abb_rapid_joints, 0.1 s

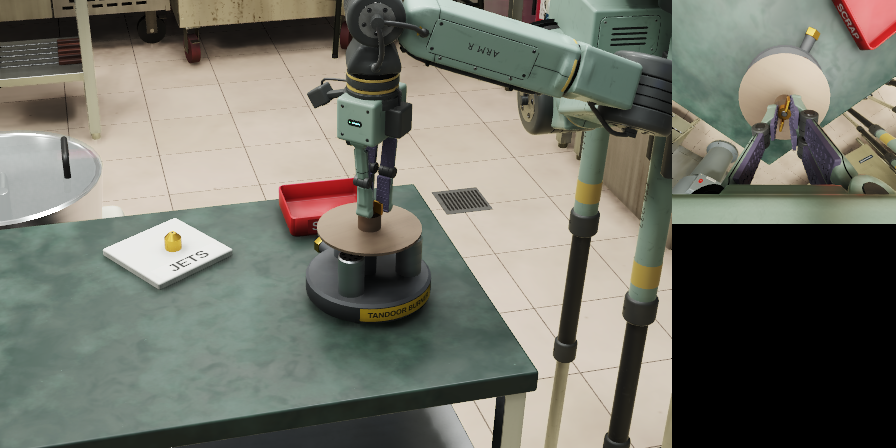R joints -93 112 71 90 67 108 34, 580 339 138, 0 0 -100, -61 -79 0, 14. Torso joints 547. Base. Camera 785 1562 803, -11 -86 -49, -99 13 0
MoveAbsJ [-93.3,112.0,70.8,90.2,67.0,107.7,33.6], vmax, fine, tool0;
g_MoveTo 14.1;
Set_torso [547.1];
Set_base [0.0,0.0,0.0];

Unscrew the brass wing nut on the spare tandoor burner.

MoveAbsJ [-93.3,112.5,71.4,90.1,66.5,107.2,6.6], vmax, fine, tool0;
g_MoveTo 0.1;
